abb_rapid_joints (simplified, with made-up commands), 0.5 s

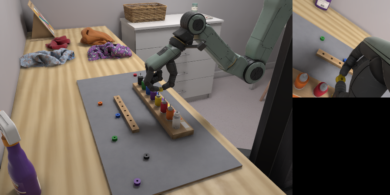R joints 1 9 123 2 -95 3, 586 24 113, 1 6 -100, 100 -2 1, 4, tips 22 38 128, 24 69 131, 8 54 76, -13 51 67. Torso joints 617. Camera 867 746 512, -26 -83 -48, -95 30 0
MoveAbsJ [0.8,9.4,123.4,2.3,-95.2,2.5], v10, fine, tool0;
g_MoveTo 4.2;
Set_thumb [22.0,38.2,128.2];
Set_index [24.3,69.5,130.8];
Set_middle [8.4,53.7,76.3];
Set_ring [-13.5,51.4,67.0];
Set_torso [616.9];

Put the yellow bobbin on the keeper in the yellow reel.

MoveAbsJ [5.9,7.6,122.3,5.1,-92.6,-1.6], v80, fine, tool0;
g_MoveTo 0.0;
Set_thumb [22.5,44.1,125.8];
Set_index [24.7,63.9,128.1];
Set_middle [8.4,53.7,76.2];
Set_ring [-13.5,51.4,66.9];
